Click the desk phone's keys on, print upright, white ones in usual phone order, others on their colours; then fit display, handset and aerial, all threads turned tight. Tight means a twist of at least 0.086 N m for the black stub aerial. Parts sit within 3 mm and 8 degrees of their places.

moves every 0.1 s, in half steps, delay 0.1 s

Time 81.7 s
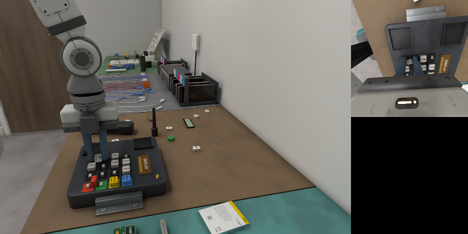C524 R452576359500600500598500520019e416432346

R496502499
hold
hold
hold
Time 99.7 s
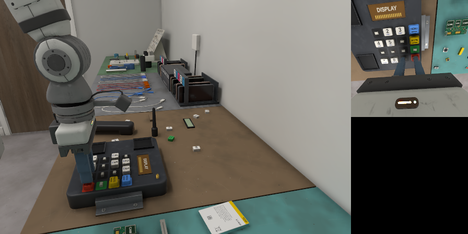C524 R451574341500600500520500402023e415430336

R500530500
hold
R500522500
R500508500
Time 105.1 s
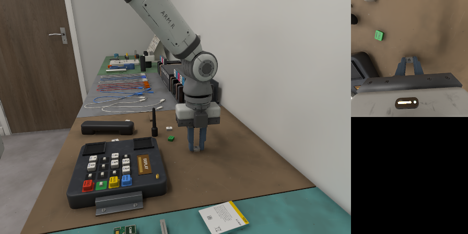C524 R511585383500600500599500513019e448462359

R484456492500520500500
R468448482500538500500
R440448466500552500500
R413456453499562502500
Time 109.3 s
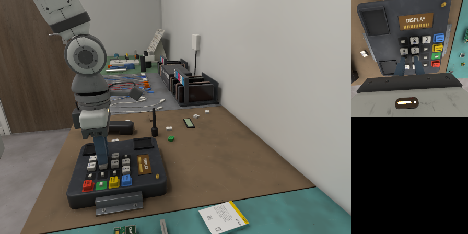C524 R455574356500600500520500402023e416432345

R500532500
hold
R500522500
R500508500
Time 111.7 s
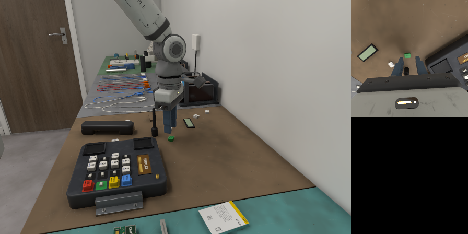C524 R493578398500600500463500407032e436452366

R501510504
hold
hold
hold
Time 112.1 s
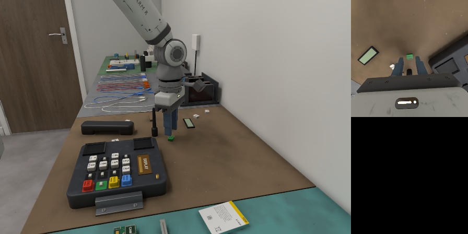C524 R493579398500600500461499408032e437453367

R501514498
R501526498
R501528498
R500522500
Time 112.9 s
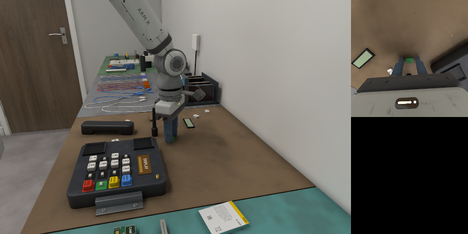C524 R494585398500600501461501408032e440456368

R500500500500500500500
hold
hold
R500500500500500500494
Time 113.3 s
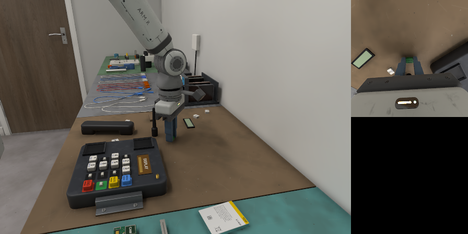C524 R494585398500600500461500408020e440456368

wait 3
R500486500
R499472496
R496458482500494500500
R496452464500486500500
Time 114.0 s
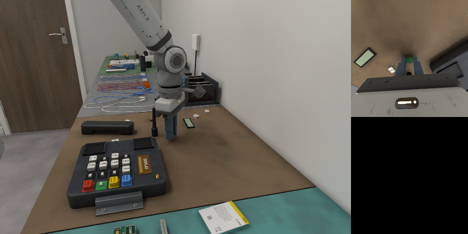C524 R494582398500600500461500408019e438455367

R492452435500482500500
R487458408498480499500
R477470392498478499500
R471482387499476502500
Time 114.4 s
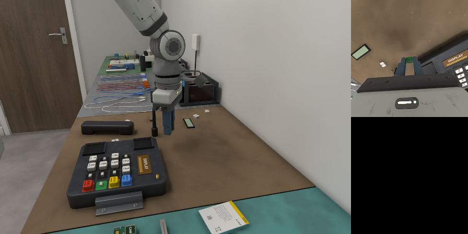C524 R491571382501600501475501403019e432444355

R459492389499476502500
R449496394498478499500
R435500402498478499500
R426502410498478499500
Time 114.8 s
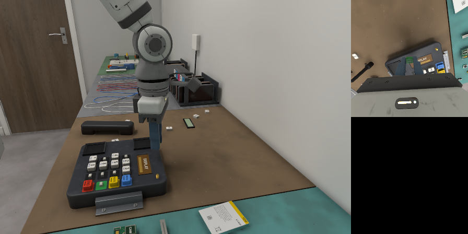C524 R482570358501600501492501400019e425437343

R422504421498478499500
R422504433497478501500
R434506448499476502500
R449510460499478502500
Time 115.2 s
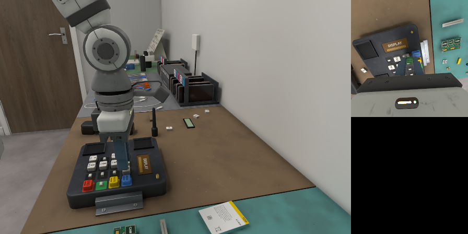C524 R465571342501600500509500400019e417432336

R466510475500484500500
R479510486500490500500
hold
hold
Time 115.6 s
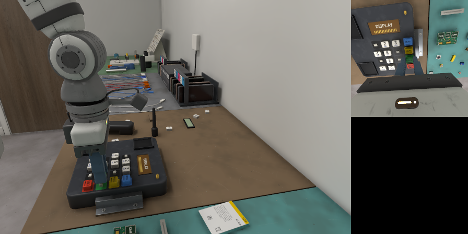C524 R459573337500600501520501402019e417431334

hold
R500500500
hold
R500506500
R499510502
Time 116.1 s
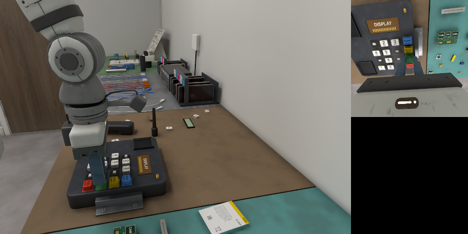C524 R459573337500600501520501402019e417431334

R499512502
R500510500498500499500
R500508500
R500508500
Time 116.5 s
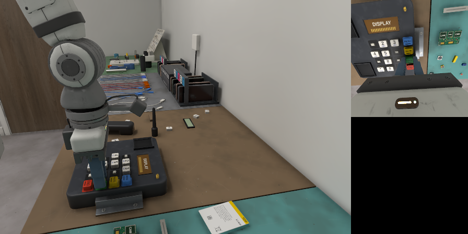C524 R459575337500600500520500402019e419433335

R500506500
hold
hold
R500504500500500500510
R500506500500500500504
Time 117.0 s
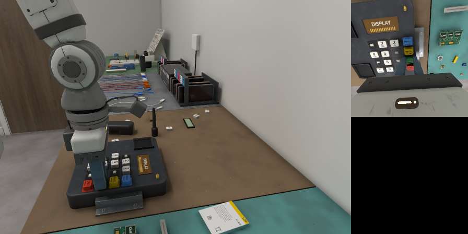C524 R459576338500600500520500402019e420433335

R500498500
R500482500
R497478508
R494490523
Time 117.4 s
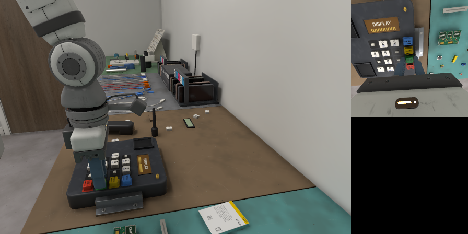C524 R458574338500600500520500402023e418432335

R494502528
R497510514
R499518502
R500526500
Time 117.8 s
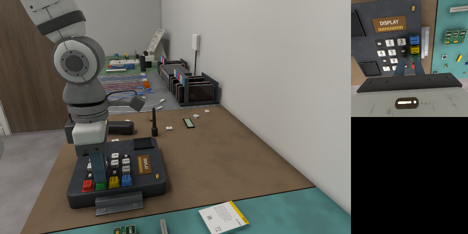C524 R458574342500600500520500402023e418432337

R500532500
hold
R500522500
R500508500
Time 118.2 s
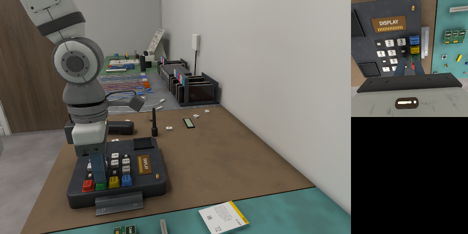C524 R458575342501600498520498402023e418432337

R500502500
hold
hold
R506492502502500501500
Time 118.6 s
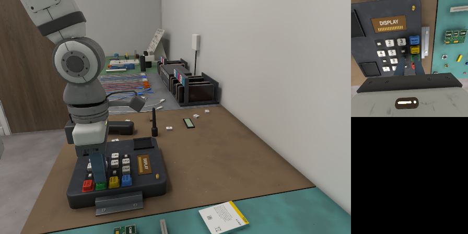C524 R458575342500600499520499402023e418432337

R513484505502500501505
R532482516
R555486531500502500500
R578492543500504500500
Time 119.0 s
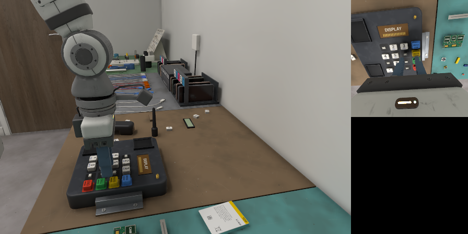C524 R464571345500600500519500402028e418432338

R593494555
R597496567500504500500
R592496576
R581498587501502498500
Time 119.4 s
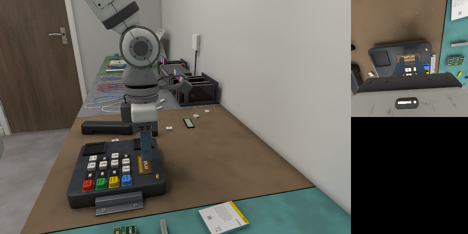C524 R482571357500600500517500401028e426437343

R567500597501504498500
R548502609
R530502617502502501500
R510504619503504499500
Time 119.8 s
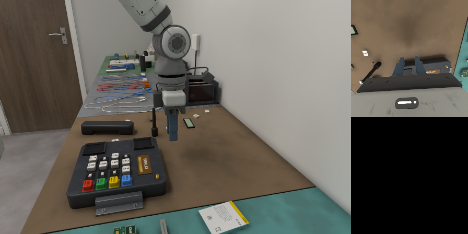C524 R496571382500600499515500401028e435447357

R498508618
R487514612500502500500
R483520600500504500500
R484524579
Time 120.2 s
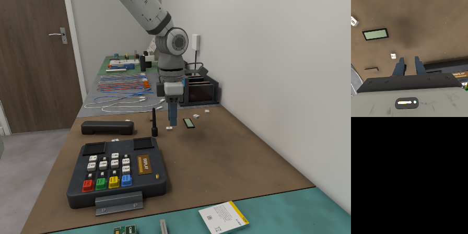C524 R494573403500600499512499401028e435451367

R487524559503502499500
R491524535502502501500
R496520516
R499512504
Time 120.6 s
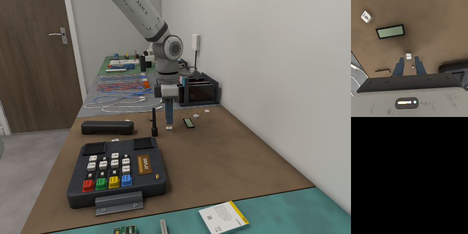C524 R492578414500600500510500401028e435456375

hold
hold
hold
R500510500500502500500
R500520500500504500500
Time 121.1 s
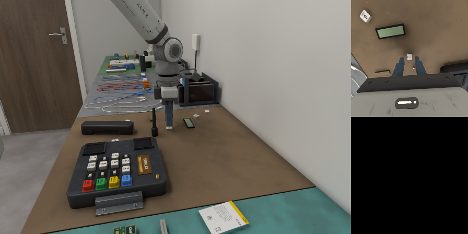C524 R492579415500600500510500401028e436458376

R500524500
R500520500
R500510500
hold
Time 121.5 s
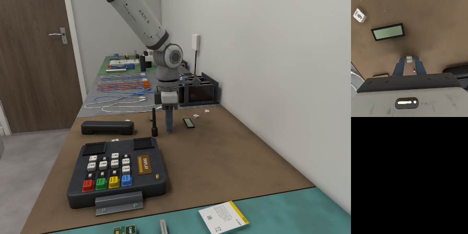C524 R492584415500600500509500400028e437460377

hold
R500500500500500500484
hold
hold
hold
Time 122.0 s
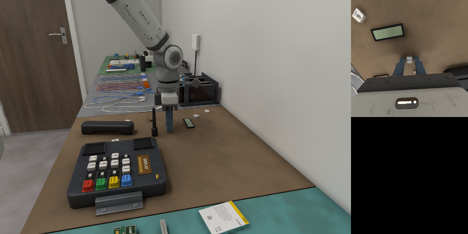C524 R492584415500600500509500400019e438460377

hold
R500500500500500500495
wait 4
R499486497
R500472494500502500500
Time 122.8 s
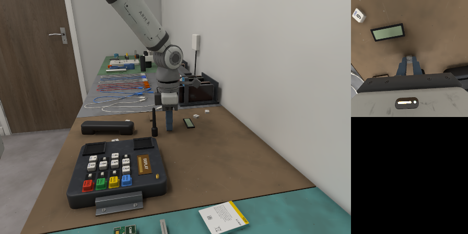C524 R492584415500600500509500400015e438460377

R504458478500516500500
R507452458500532500500
R508452424500544500500
R509458399500552500500
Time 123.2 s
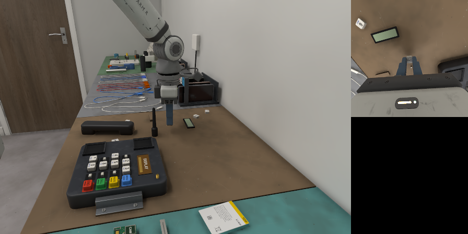C524 R493576410500600500497500400015e435455372

R502470382500556500500
R491482378500556500500
R466490381500554500500
R442496390499554502500
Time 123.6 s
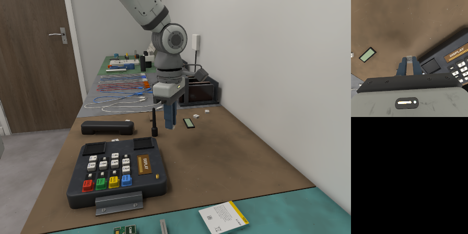C524 R493570386500600501458501409015e432446358

R418500411497556501500
R400502430498556499500
R392504450500554500500
R398504465499554502500
